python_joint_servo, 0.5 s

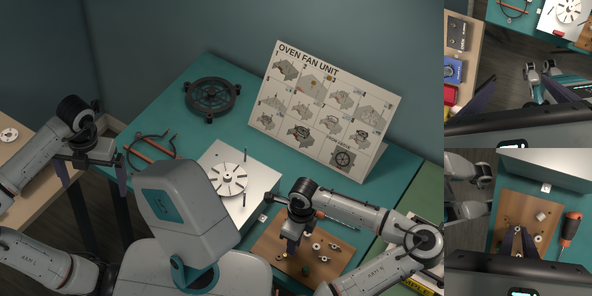R joints 118 55 -110 129 104 -83 -1, 343 -212 885, 0 0 -100, 94 -33 0, 21. L joints 13 141 30 105 -26 107 -146, 249 277 1184, 0 0 -100, 0 -100 0, 128. Torso joints 268. Base. Camera -548 -152 2419, 61 10 -79, 17 -99 1
right.servo_j([2.059, 0.968, -1.924, 2.251, 1.821, -1.446, -0.015])
right.gripper.move(0.021)
left.servo_j([0.226, 2.461, 0.527, 1.826, -0.451, 1.869, -2.544])
left.gripper.move(0.128)
torso.move(0.268)
base.move(0.000, 0.000, 0.000)

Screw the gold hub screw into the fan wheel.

right.servo_j([2.055, 0.963, -1.928, 2.257, 1.806, -1.441, -0.004])
right.gripper.move(0.000)
